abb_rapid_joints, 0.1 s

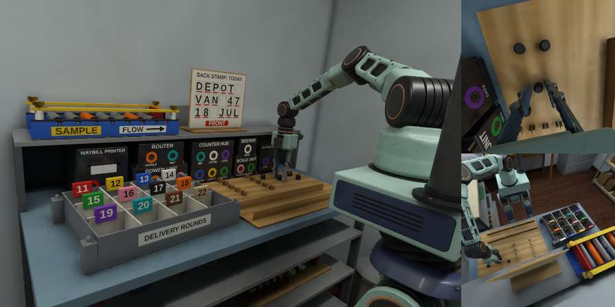R joints 43 70 36 66 -42 57 -97, 603 -261 814, 0 -1 -100, -100 -8 0, 36. Torso joints 392. Base. Camera -208 680 1171, 76 -61 -23, -61 -79 9
MoveAbsJ [42.7,69.8,36.0,65.6,-41.9,56.7,-97.1], vmax, fine, tool0;
g_MoveTo 36.4;
Set_torso [391.9];
Set_base [0.0,0.0,0.0];

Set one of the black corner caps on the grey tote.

g_MoveTo 0.4;
Set_base [0.0,0.1,0.0];
